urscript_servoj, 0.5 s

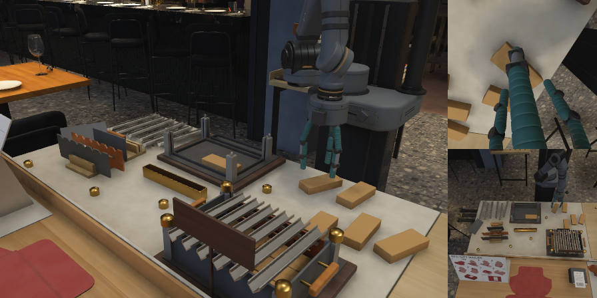R joints 37 -87 20 145 -5 17 71, 328 80 64, 0 0 -100, -41 -91 0, 83. Torso joints 722. Base. Camera 1213 502 544, -68 -60 -41, -67 75 0
servoj([0.6395, -1.5270, 0.3558, 2.5353, -0.0819, 0.2897, 1.2438])
rq_move(90)
set_torso([0.722])
set_base([0.000, 0.000, 0.0000])

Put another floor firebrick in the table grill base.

servoj([0.6635, -1.5454, 0.4519, 2.5425, -0.0474, 0.1683, 1.2564])
